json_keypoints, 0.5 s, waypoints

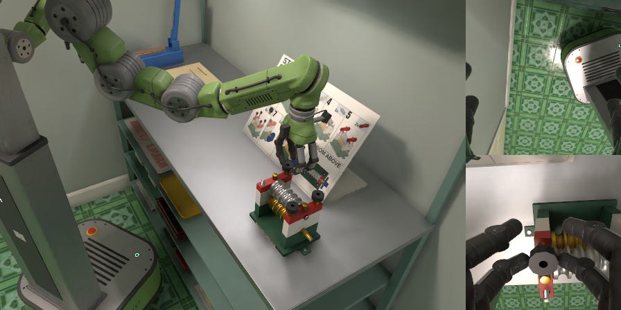R 213 -716 158, 0 0 -100, -54 -84 0, 36, tips 19 -26 146, 18 25 146, -18 21 145, -18 -21 145. L 418 256 161, 0 0 -100, -38 -92 0, 126, tips 18 74 147, 18 -74 147, -18 -74 147, -18 74 147. Base. Camera -535 -936 809, 68 36 -63, 48 -88 2
{"right": {"points": [212.9, -716.3, 277.9, 227.9, -692.5, 157.9, 198.0, -739.6, 157.8], "thumb": [18.6, -26.4, 146.2], "index": [18.4, 25.4, 146.4], "middle": [-18.4, 21.2, 144.9], "ring": [-18.4, -21.5, 144.8]}, "left": {"points": [418.4, 255.9, 281.2, 390.3, 188.6, 161.1, 446.2, 323.6, 161.2], "thumb": [18.4, 74.0, 146.6], "index": [18.4, -74.1, 146.5], "middle": [-18.4, -74.1, 146.5], "ring": [-18.4, 74.1, 146.5]}, "base": [0.0, 0.0, 0.000]}

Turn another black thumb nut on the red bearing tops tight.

{"right": {"points": [215.5, -709.0, 279.4, 219.7, -680.8, 159.4, 211.0, -737.0, 159.3], "thumb": [18.6, -26.8, 146.2], "index": [18.4, 26.4, 146.3], "middle": [-18.4, 26.1, 145.8], "ring": [-18.4, -24.2, 145.4]}, "left": {"points": [418.4, 256.3, 281.1, 390.3, 188.9, 161.1, 446.1, 323.9, 161.1]}, "base": [0.1, 0.0, 0.000]}
